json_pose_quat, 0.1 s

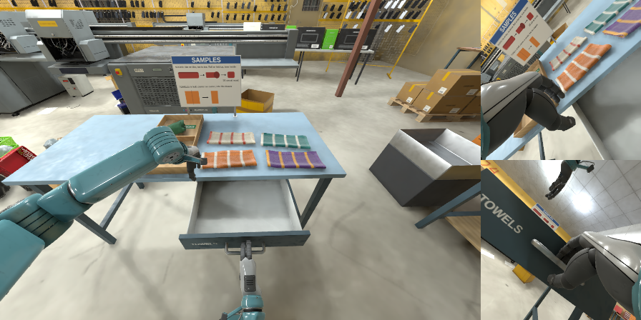R 361 -18 728, 82 1 -58, 58 0 82, 37, tips 15 21 124, 21 73 125, 4 73 125. L 551 162 961, 0 0 -100, -100 -1 0, 46, tips 15 -16 125, 21 -77 125, 4 -77 125. Base. Head 0 42. Camera 148 0 1381, 74 0 -67, 0 -100 0
{"right": {"position": [0.361, -0.018, 0.728], "rotation": [0.323, 0.624, 0.631, 0.328], "gripper": 0.037, "thumb": [0.015, 0.021, 0.124], "index": [0.021, 0.073, 0.125], "middle": [0.004, 0.073, 0.125]}, "left": {"position": [0.551, 0.162, 0.961], "rotation": [0.001, 0.710, -0.705, 0.000], "gripper": 0.046, "thumb": [0.015, -0.016, 0.125], "index": [0.021, -0.077, 0.125], "middle": [0.004, -0.077, 0.125]}, "base": [0.000, 0.000, 0.000], "head": [-0.001, 0.735]}

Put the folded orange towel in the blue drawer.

{"right": {"position": [0.358, -0.018, 0.732], "rotation": [0.320, 0.626, 0.632, 0.325], "gripper": 0.038, "thumb": [0.015, 0.020, 0.124]}, "left": {"position": [0.551, 0.162, 0.963], "rotation": [0.000, 0.710, -0.704, 0.001]}, "head": [0.001, 0.733]}
